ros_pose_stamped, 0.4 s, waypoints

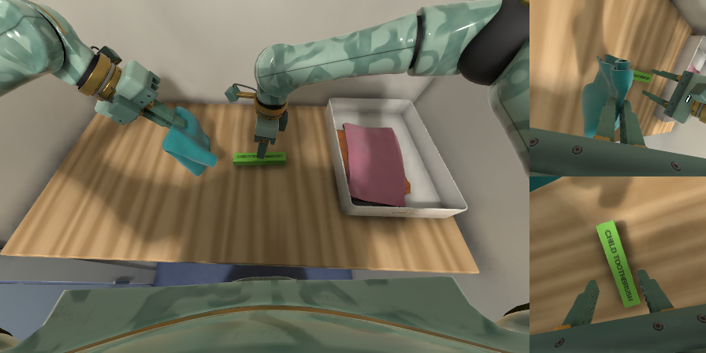R 495 -4 84, 2 14 -99, 99 -10 1, 56. L 473 181 188, 11 -52 -84, 5 -85 53, 8. Base. Camera 163 -2 485, 50 -2 -87, -3 -100 0
right_pose: {position: {x: 0.4955, y: -0.0044, z: 0.0839}, orientation: {x: -0.740, y: -0.668, z: -0.056, w: 0.046}}
right_gripper: {position: 0.0558}
left_pose: {position: {x: 0.4730, y: 0.1810, z: 0.1875}, orientation: {x: 0.960, y: 0.038, z: 0.046, w: 0.275}}
left_gripper: {position: 0.0083}
base: {forward: 0.0000, left: 0.0000, turn_left: 0.000}

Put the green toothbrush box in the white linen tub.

right_pose: {position: {x: 0.5002, y: 0.0010, z: 0.0672}, orientation: {x: -0.724, y: -0.684, z: -0.066, w: 0.060}}
left_pose: {position: {x: 0.4731, y: 0.1809, z: 0.1876}, orientation: {x: 0.960, y: 0.036, z: 0.046, w: 0.273}}
left_gripper: {position: 0.0041}
base: {forward: 0.0000, left: -0.0001, turn_left: 0.000}
